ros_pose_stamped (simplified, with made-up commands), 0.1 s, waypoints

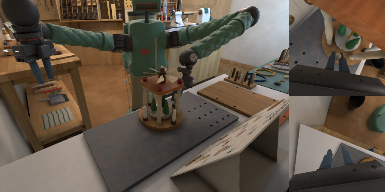R 817 -550 1069, 0 0 -100, -85 53 0, 31. L 785 -37 885, 40 -41 -82, -72 -69 0, 13. Camera 1395 -320 1287, -85 18 -50, 22 98 -2
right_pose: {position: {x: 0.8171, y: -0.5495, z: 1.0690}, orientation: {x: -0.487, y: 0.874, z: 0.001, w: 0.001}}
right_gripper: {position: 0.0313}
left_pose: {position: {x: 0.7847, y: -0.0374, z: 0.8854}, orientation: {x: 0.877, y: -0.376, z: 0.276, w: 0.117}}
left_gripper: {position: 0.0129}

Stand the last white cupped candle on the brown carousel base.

right_pose: {position: {x: 0.8172, y: -0.5491, z: 1.0690}, orientation: {x: -0.487, y: 0.874, z: 0.002, w: 0.004}}
left_pose: {position: {x: 0.7847, y: -0.0372, z: 0.8794}, orientation: {x: 0.875, y: -0.378, z: 0.276, w: 0.122}}
left_gripper: {position: 0.0309}
